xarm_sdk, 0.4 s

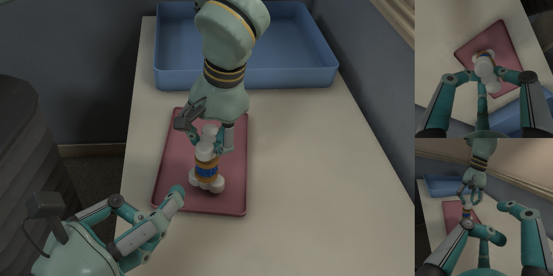R 463 -60 241, 46 89 -8, 84 -46 -29, 50, tips 0 28 102, 31 18 147, -31 18 147. L 506 136 145, -8 4 -100, -100 -2 8, 20, tips 0 27 146, 10 -8 142, -10 -10 142. Camera 553 -290 594, -9 69 -72, 99 16 3
right.set_servo_cartesian([463.2, -59.7, 241.2, -106.2, -72.5, -11.9])
right.set_gripper_position(301)
right.move_thumb(0.0, 28.5, 102.3)
right.move_index(30.7, 17.9, 146.7)
right.move_middle(-30.8, 17.9, 146.7)
left.set_servo_cartesian([506.3, 135.5, 145.1, 175.7, 2.5, -89.1])
left.set_gripper_position(119)
left.move_thumb(0.0, 27.5, 145.7)
left.move_index(9.5, -8.1, 141.7)
left.move_middle(-9.8, -9.8, 142.2)

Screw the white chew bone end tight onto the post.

right.set_servo_cartesian([451.9, -24.2, 204.8, -104.3, -53.2, -21.5])
right.move_thumb(0.0, 28.6, 102.1)
right.move_index(30.8, 18.0, 146.6)
right.move_middle(-30.8, 18.0, 146.6)
left.set_servo_cartesian([503.9, 149.6, 146.9, 175.6, 2.6, -36.4])
left.set_gripper_position(29)
left.move_thumb(0.0, -0.9, 131.2)
left.move_index(14.4, 6.6, 139.4)
left.move_middle(-10.7, 9.6, 136.1)
